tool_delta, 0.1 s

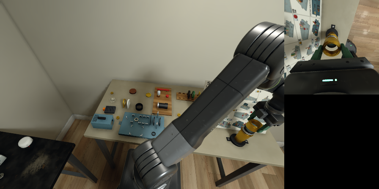R 577 570 357, 0 100 1, 8 1 -100, 60. Base. Camera 751, 0 70 71, 100 0 0

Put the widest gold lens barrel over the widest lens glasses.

R500500514500500500490 B500500500
